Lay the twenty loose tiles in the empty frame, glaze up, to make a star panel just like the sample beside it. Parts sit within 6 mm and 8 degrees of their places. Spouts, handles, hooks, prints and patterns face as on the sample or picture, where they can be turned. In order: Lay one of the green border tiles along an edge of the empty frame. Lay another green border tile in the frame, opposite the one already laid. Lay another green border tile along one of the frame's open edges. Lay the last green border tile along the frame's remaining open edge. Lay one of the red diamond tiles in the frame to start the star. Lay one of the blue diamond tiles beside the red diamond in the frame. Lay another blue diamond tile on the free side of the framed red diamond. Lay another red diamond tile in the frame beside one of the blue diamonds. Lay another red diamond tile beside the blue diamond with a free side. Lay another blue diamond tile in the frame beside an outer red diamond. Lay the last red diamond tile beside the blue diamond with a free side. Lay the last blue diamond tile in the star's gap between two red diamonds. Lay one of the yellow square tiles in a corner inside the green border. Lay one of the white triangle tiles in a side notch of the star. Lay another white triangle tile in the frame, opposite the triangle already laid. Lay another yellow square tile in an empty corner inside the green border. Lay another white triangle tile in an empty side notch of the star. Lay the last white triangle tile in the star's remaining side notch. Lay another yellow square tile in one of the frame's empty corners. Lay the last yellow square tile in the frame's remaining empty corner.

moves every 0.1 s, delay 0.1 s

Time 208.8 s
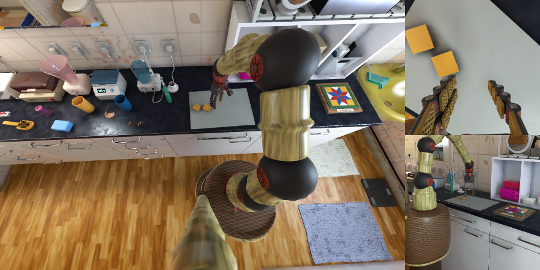C569 R520688379500600500568499573057e539548302

R446503496500489501500
R449503496500489502500
R456504496500491501500
R465503497500492501500
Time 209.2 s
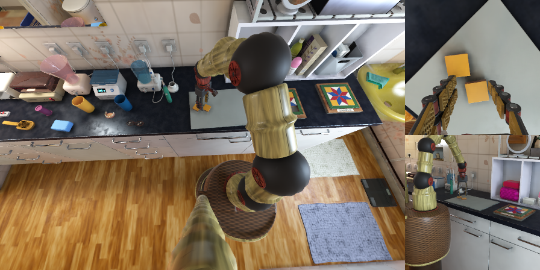C569 R499690377500600500556500583057e529550303

R477502497500495501500
R488501498
R496499499500499501500
hold
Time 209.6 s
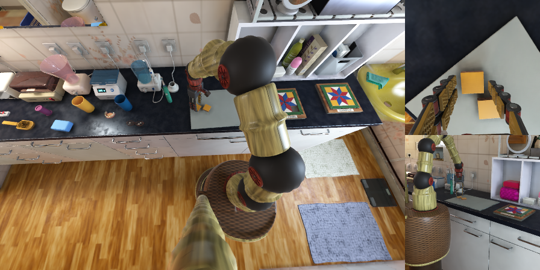C569 R490692376500600500551500586057e524552304

hold
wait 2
R502499498
hold
hold
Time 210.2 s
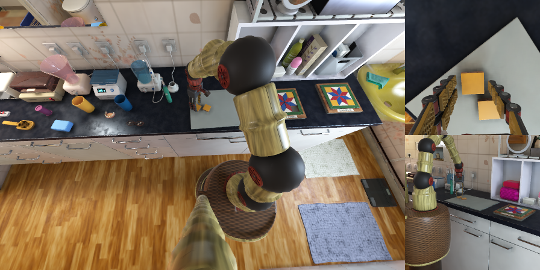C569 R490692376500600500551500586057e524552304

R502498499
hold
R501498499
hold
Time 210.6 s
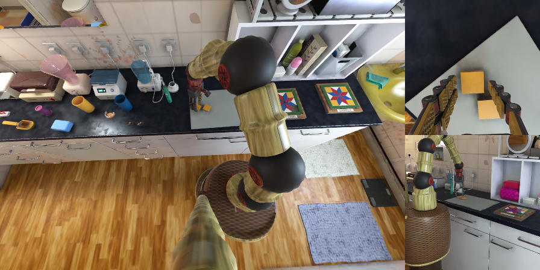C569 R491692376499600500551500586057e524552304

R501500499
R501503499
R501506499
R501506499
R501505499
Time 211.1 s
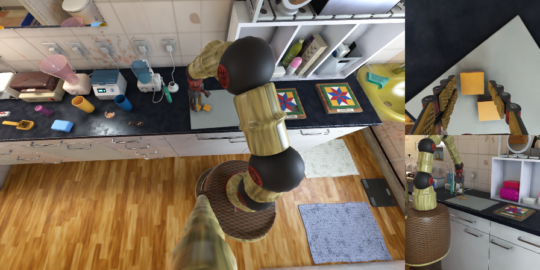C569 R491693376500600500551500586057e523553305

R501502499
hold
hold
R501498499501500500484
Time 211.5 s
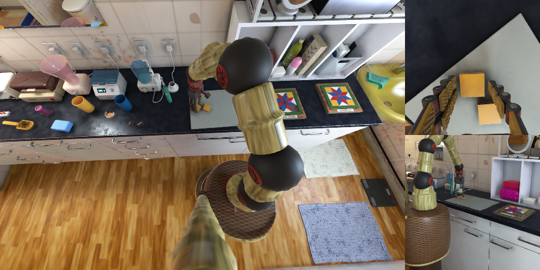C569 R491695376500600500551500586057e523554306

hold
hold
hold
hold
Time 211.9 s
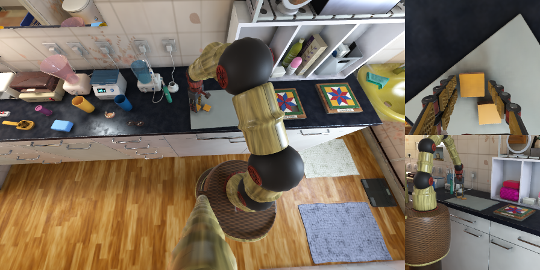C569 R491695376500600501551500586057e523554305

hold
hold
hold
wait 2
R501493499
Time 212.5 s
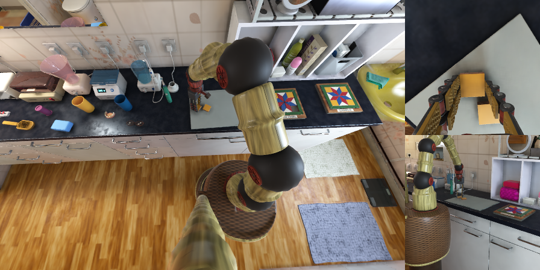C569 R491695376500600500551500586044e523554305

R502488499
R508482499500502500500
R517481498500504500500
R531482498500506501500
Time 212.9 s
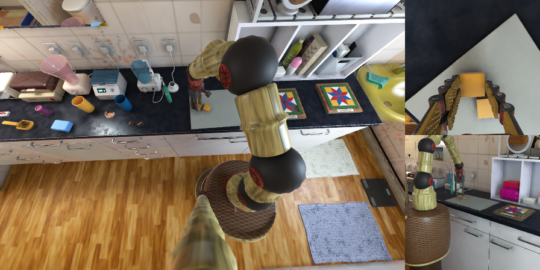C569 R493691376500600500552500585044e524552304

R544487496500508500500
R554492496500510500500
R557495497500511499500
R558496497500512499500
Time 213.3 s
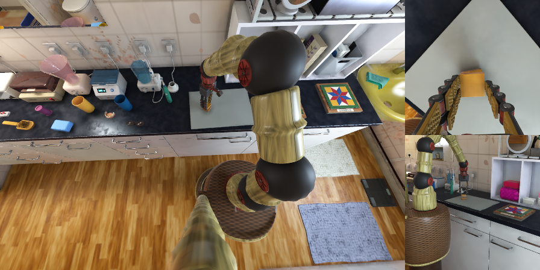C569 R510687376499600501562500579044e532547300

R558497497500512499500
R558498497500512499500
R559499497500511499500
R559499497500511499500
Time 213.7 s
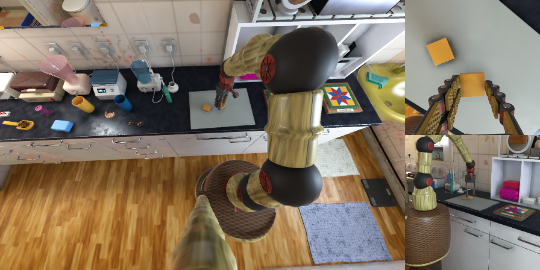C569 R532686375499600501574500567044e542545298

R559499496499512499500
R559499496500512499500
R559498497500512499500
R559498497500512499500
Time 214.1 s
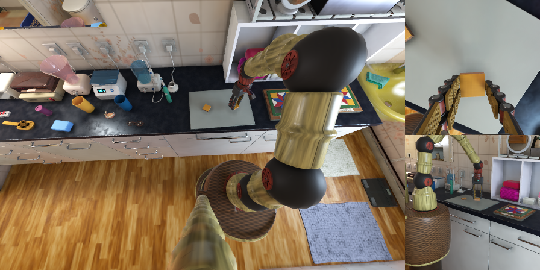C569 R556687374499600501584501555044e551545297

R559498497500512499500
R559499497500511499500
R558499497500511499500
R559500497500512499500
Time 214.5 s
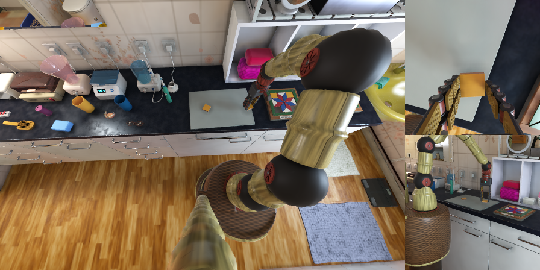C569 R579687374499600501591501540044e561545298

R559500497500512499500
R559501497500512499500
R558501498500511499500
R556502497500511499500
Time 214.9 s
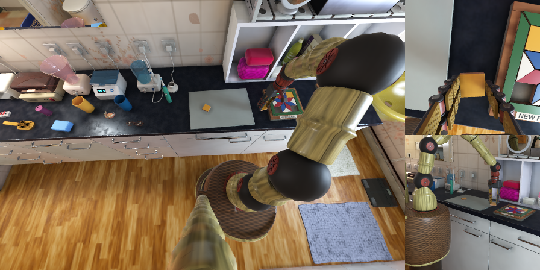C569 R602687373499600501597501525044e571548299

R553502497500511499500
R546503497500510499500
R537502498500508499500
R524501499500505499500
